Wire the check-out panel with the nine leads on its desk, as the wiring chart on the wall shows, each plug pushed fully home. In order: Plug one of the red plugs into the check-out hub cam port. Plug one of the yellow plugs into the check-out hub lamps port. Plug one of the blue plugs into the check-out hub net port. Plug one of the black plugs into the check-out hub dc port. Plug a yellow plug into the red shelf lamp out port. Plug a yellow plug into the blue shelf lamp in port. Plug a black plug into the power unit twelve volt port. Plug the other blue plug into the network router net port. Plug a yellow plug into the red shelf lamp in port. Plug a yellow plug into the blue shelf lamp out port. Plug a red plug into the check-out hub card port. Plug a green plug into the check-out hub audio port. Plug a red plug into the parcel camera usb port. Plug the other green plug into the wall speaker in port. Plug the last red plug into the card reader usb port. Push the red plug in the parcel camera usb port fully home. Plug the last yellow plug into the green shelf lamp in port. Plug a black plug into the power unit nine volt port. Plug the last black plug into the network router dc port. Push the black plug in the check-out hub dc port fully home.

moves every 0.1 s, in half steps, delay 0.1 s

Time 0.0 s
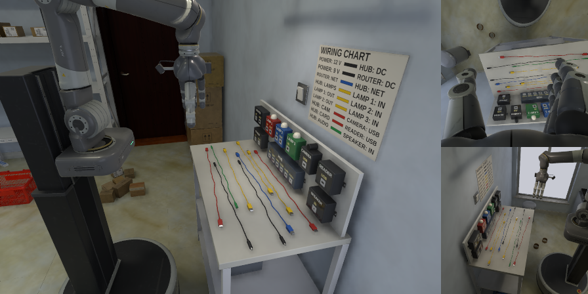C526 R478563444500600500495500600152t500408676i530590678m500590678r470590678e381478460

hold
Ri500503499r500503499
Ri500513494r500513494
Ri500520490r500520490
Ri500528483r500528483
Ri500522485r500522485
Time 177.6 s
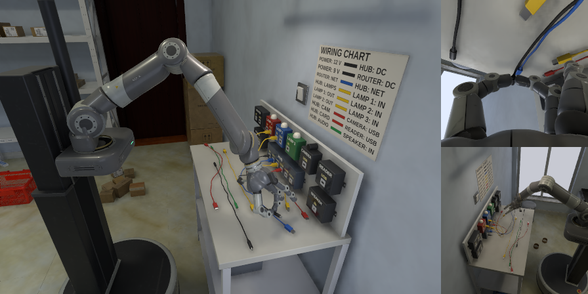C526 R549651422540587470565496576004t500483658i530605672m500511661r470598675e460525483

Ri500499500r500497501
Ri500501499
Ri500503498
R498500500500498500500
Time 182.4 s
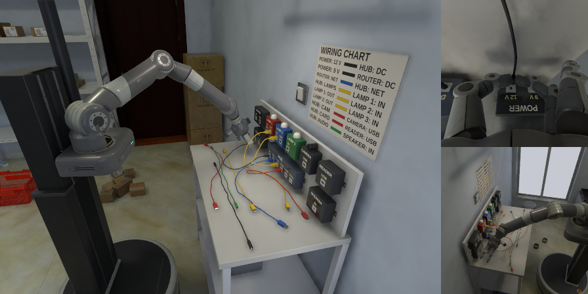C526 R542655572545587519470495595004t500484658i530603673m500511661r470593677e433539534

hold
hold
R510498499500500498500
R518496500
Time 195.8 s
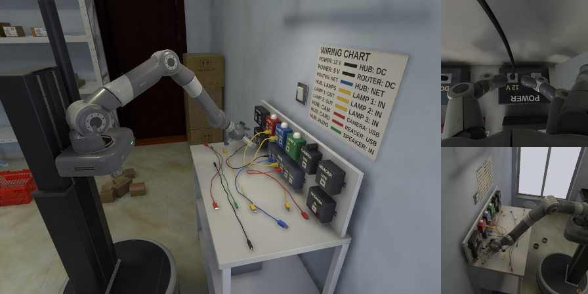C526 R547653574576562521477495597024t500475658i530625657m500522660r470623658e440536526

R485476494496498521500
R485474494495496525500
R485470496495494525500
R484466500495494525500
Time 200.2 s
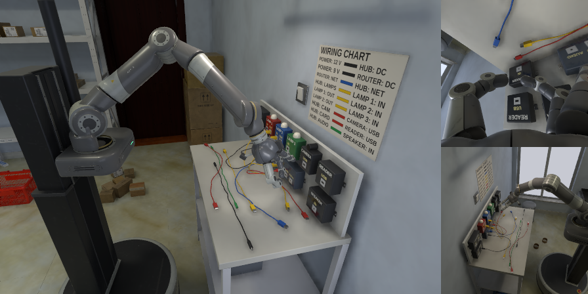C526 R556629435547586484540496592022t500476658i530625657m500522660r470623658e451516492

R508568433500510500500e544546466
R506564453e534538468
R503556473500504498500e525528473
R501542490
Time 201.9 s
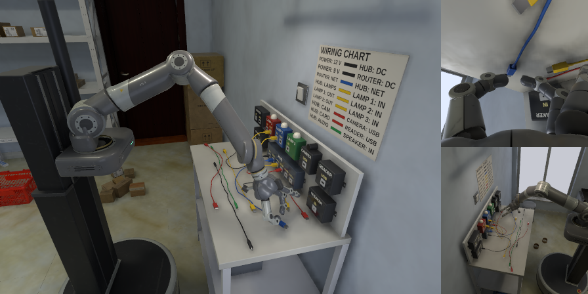C526 R556660425544587476555495583022t500476658i530625657m500522660r470623658e465535486

R496526500
R498520502
R498516500
R500514502
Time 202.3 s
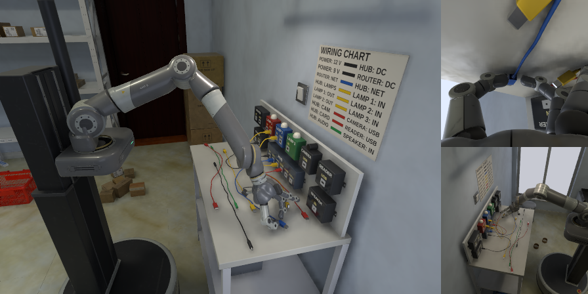C526 R556665425544586475557494582022t500476658i530626655m500522660r470623658e466539486

hold
Ri500497503
hold
Rt500499501i500496503
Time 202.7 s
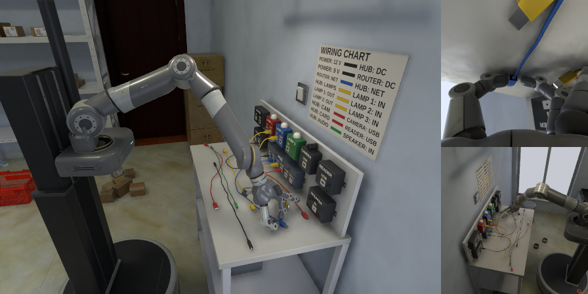C526 R556665424544587476557494582022t500477657i530627655m500522660r470623658e467539485

Rt500502501i500497503m500496500r500501499
Rt500504500i500498502m500495500
Ri500498502m500495500
Rt500504500m500495500r500502498
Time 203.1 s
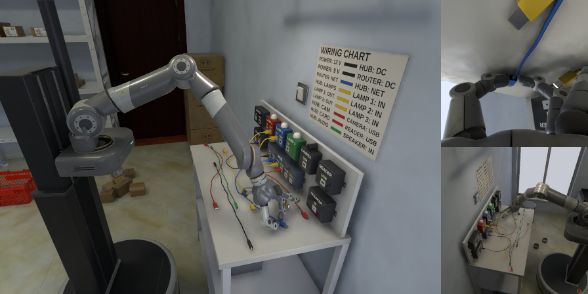C526 R556665424544587476557494582016t500479657i530627655m500518660r470623659e467539485

Rm500495500
Rt500499500m500499499
Rt500505497i500497503m500490494r500500499
Rt500511494i500493506m500481489r500497502
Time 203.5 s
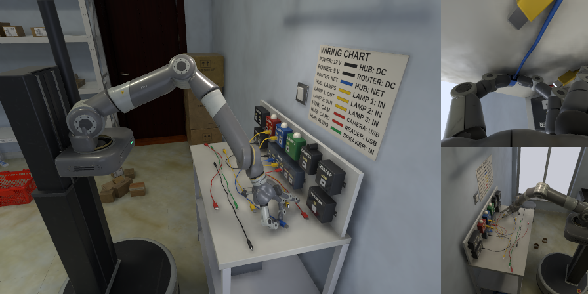C526 R556665425544587476557493582013t500480658i530626656m500516660r470622660e467538484

Rt500515492i500490509m500476486r500494505
R498502502i500491508r500494505
R498492500t500515492i500492507r500495503
R498480498t500516491i500491508m500477485r500496503
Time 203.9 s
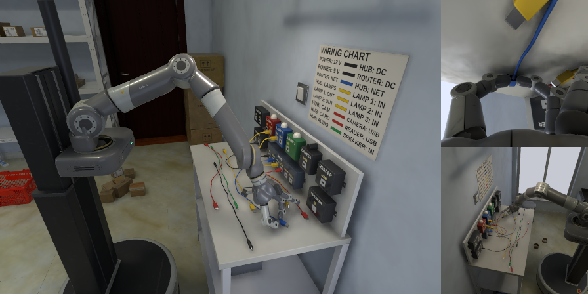C526 R556664425544587477557493582010t500480658i530623659m500513659r470613667e467538484

R498468498i500490508r500496502
R498458500t500515492i500490507m500478487r500494504
R498452500t500511494i500492506m500483491
R500458500t500508496i500492505m500488494r500493504e487488522
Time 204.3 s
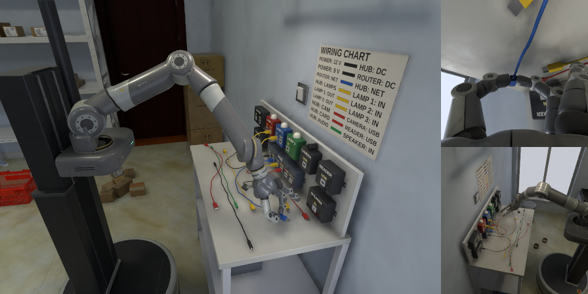C526 R555657425544587475557495582009t500481658i530611668m500514660r470607671e464535488

R500470500i500493504r500497502
R500486500i500497502r500498501
Ri500497502r500499500
Ri500497501r500500499
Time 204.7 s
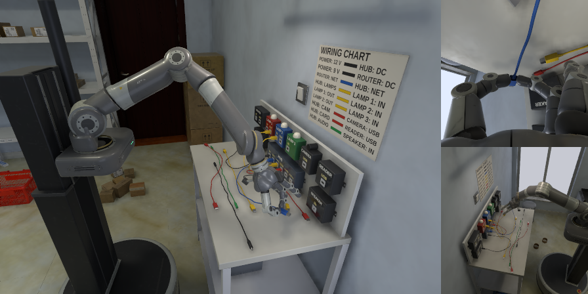C526 R555651425543587475557495582010t500481658i530605672m500514660r470602673e462533491

Ri500499500r500499500
Ri500499500r500496502
R499490508500498500500i500497501r500494503
R496476519500496500500
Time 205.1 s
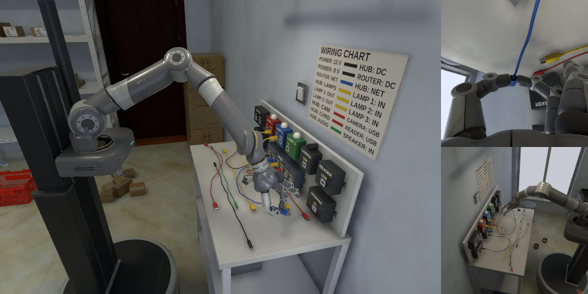C526 R555651425543587475557495582010t500481658i530602673m500514660r470600674e462533491

R494458531500494500500i500496502
R493446541500492500500i500495502r500498501
R492434553500492502500m500487493
R491424558498490502500e455464544
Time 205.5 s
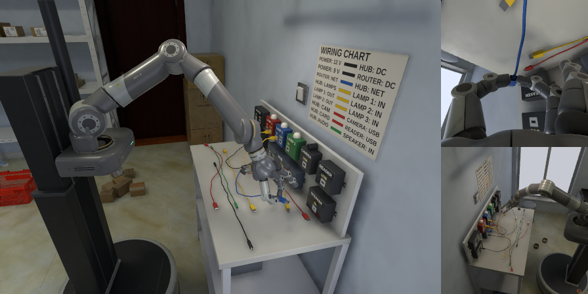C526 R554641433545587477552495585010t500481658i530596676m500514660r470596676e457526494

R489420562498488502500t500510494m500485491e449462543
R489420562500488502500t500512494m500482490e448462535
R489422562500490500500t500513493m500480488e447462531
R490424566500490500500t500514492m500478487e449464528
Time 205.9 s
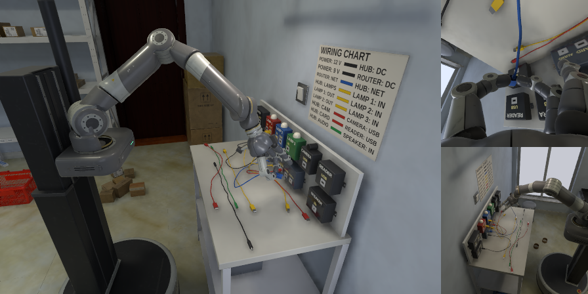C526 R552623447546587481545496589009t500481658i530594676m500514660r470595677e446518502

R489434574500486502500t500516490m500476484e451470528
R488450582500484502500
R485472590498484502500
R484488597498484502500
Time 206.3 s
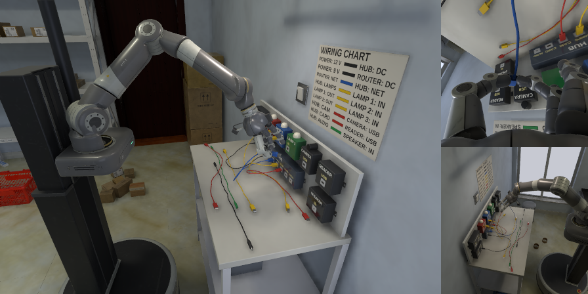C526 R549611464548587486535496594009t500481658i530594676m500514660r470595677e435510508

R482498599500482500500e461494527
R482500599500482500500t500513493i500499501m500480488r500499500
R482500599500482500500t500509495i500496502m500485492r500497501
R482500601500482502500t500508496i500498501m500488494
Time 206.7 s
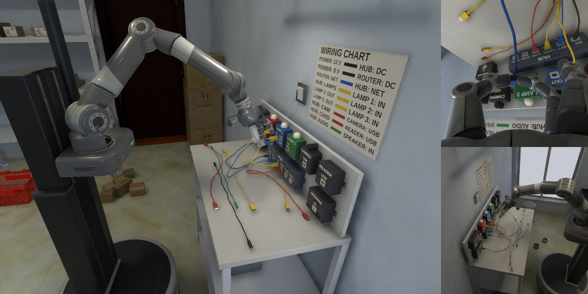C526 R545610486549587491522497598009t500481658i530594677m500514660r470594677e426508514

R482500599500482502500r500499500e471500524
R484500599500480500500i500501499r500501500e473502525
R484500599500480500500
R482500597500482500500
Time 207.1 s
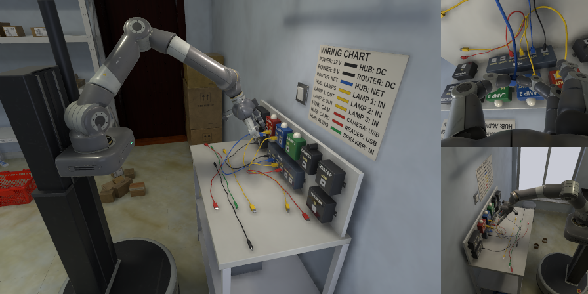C526 R542610508549587498507498600009t500481658i530592677m500514660r470593677e419508519

R482500597500482500500
R482500599500482500500i500502500r500500499e480510521
R484502599500482502500e483516524
R484508599500480502500e487516522
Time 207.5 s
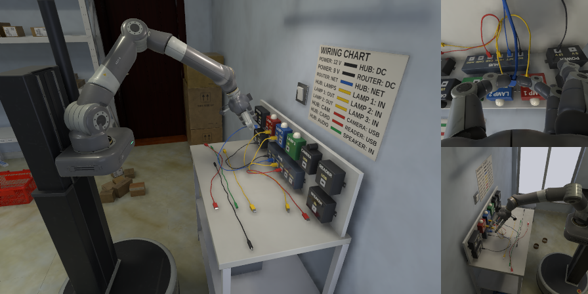C526 R538610530549587505494498600009t500481658i530594677m500514660r470593677e414509523

R486514596500480500500
R486518596500482500500
R488524596500482500500
R488526596500482500500
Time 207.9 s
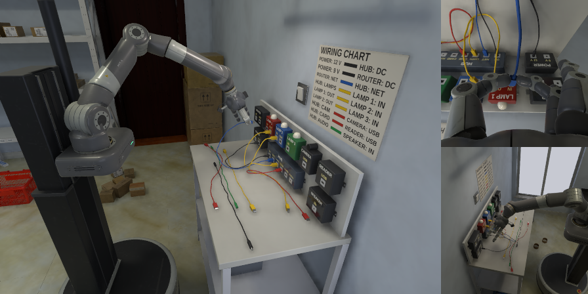C526 R534613552547588511480499598009t500481658i530595677m500514660r470594676e412513528

R491526590500484500500i500500499m500487493e503532526
R496524581500486500500t500510494m500484491r500501500e507536525
R515524559502490500500t500509495i500499500m500487493r500500501e522536517
R534520532502494500500
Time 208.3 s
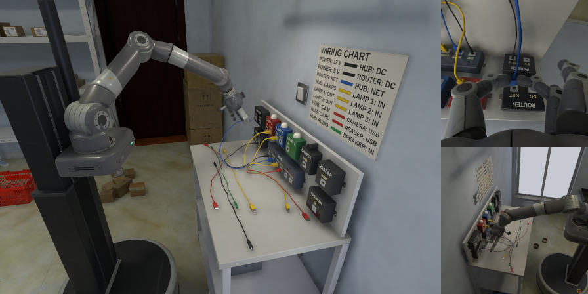C526 R533619571545588515469500595009t500481658i530594676m500514660r470595676e413521534

R536514512t500510494m500485491r500499500
R525508505t500511493i500501500m500482489
R512502503t500511494i500500501m500483490
R508502501t500508496i500498501m500488494r500499500
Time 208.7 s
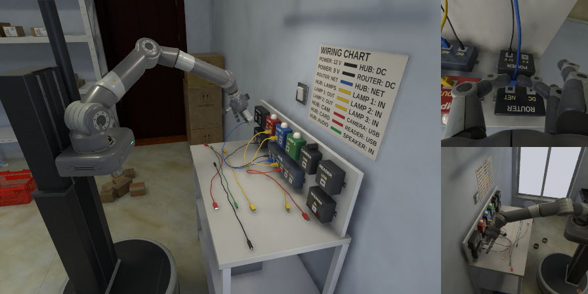C526 R540622574545588516467499594009t500481658i530595676m500514660r470594676e420527536

Ri500498500
Ri500500499r500501500
hold
hold
hold
